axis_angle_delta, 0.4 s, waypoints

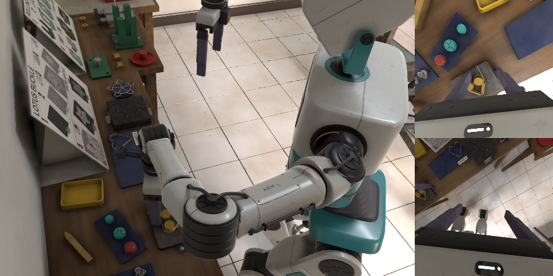R 429 -98 270, 0 0 -100, 0 -100 0, 128. L 433 272 26, 1 1 -100, 30 -95 0, 77. Base. Camera 161 808 897, 19 -68 -71, -94 -32 6

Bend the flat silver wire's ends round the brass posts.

right position: 0.0 0.0 0.0
left position: -0.6 -0.2 0.0; rotation: -0.66 0.21 0.72 0.8; gripper: 7.7
base: -0.1 0.0 0.0
